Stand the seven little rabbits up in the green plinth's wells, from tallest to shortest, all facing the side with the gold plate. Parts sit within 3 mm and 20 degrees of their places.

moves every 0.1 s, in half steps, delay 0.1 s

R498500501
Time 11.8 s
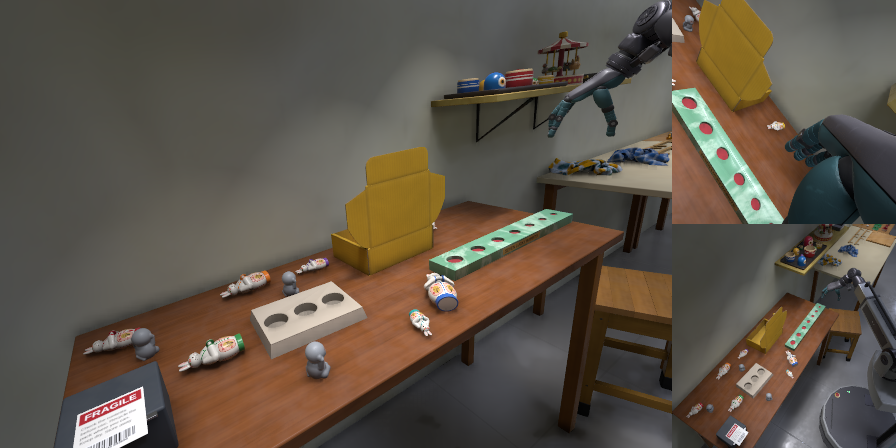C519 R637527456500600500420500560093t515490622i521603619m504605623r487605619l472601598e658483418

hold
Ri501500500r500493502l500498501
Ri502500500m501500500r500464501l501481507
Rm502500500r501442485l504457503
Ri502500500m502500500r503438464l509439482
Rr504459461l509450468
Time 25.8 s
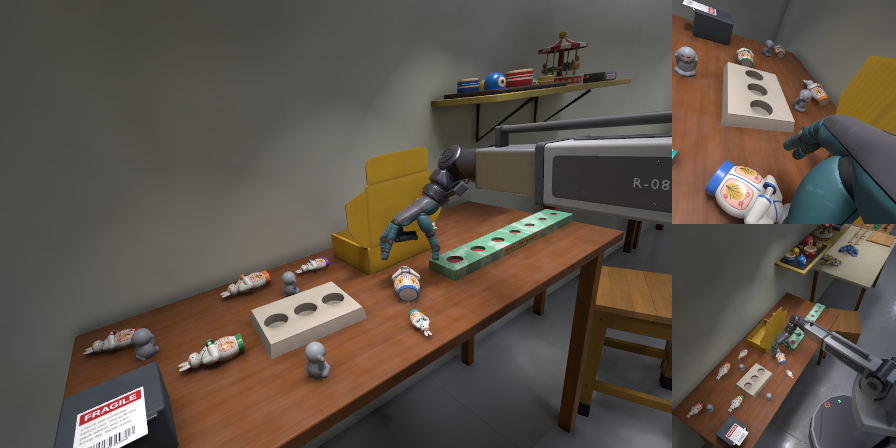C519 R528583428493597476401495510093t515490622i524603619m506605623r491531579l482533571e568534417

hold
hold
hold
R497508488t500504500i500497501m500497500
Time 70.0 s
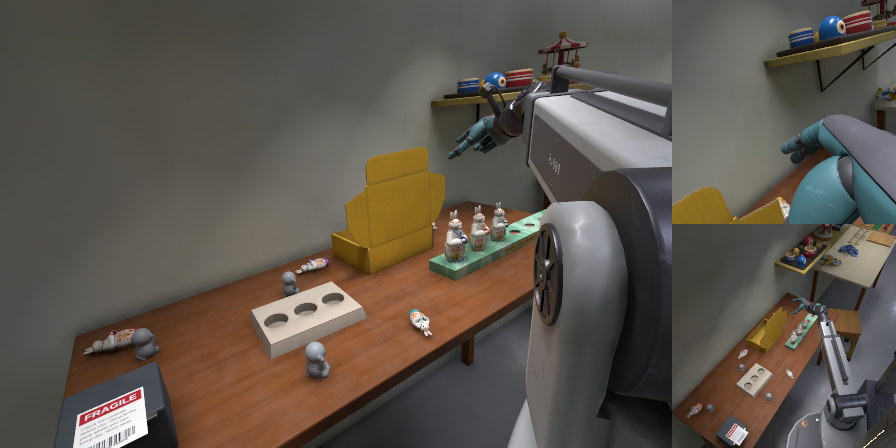C519 R567529467436560548549485586086t515497622i524598621m507598623r491532578l482532570e580509394

R381446504499484486500
R378458501498484484500
R374470496498484484500
R370484493495484483500
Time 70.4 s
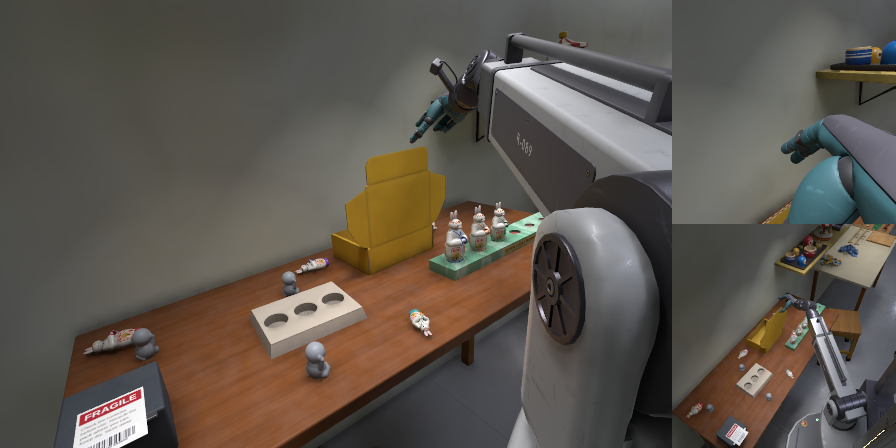C519 R542517467439569539537481591086t515497622i524598621m507598623r491532578l482532570e561496397

R371496488495484483500
R372508486495484483500
R372518480495484481500
R375526476494486479500
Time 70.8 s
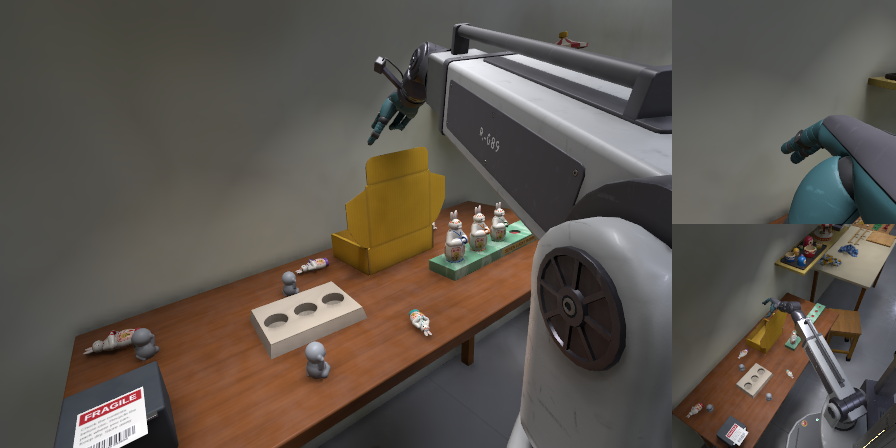C519 R515517464445578530524480595086t515497622i524598621m507598623r491532578l482532570e540492398

R378532473494486479500
R380536468494486479500
R383540464494486479500
R384542462494486479500
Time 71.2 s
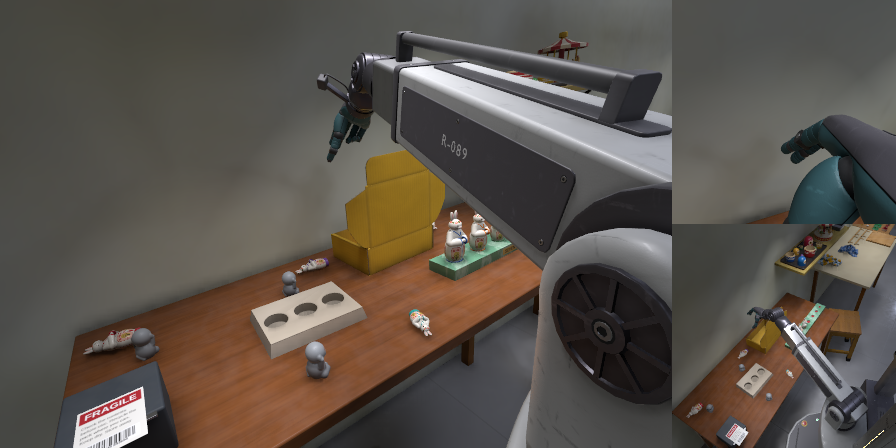C519 R489523457456587522511481598086t515497622i524598621m507598623r491532578l482532570e517493396

R385546459496488478500
R386546457496488478500
R386546457496488478500
R387548454495488476500
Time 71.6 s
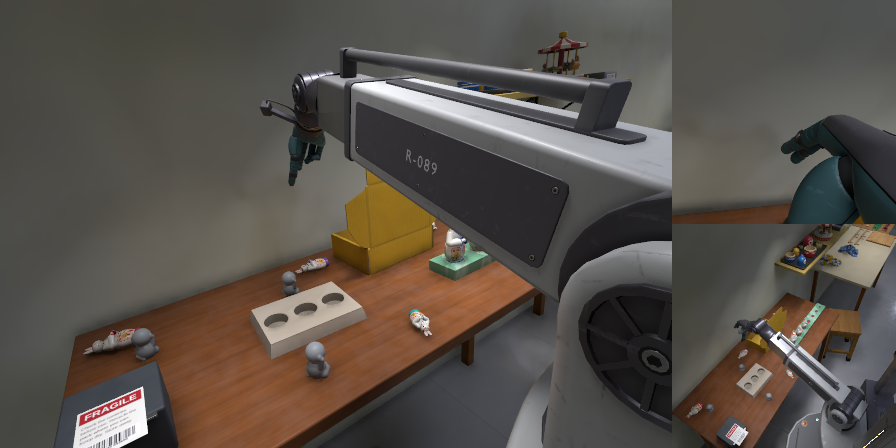C519 R465533448469594515499484599086t515497622i524598621m507598623r491532578l482532570e495497391

R388548451495488476500
R390548451495488476500
R391550448498490477500
R393550446499490477500
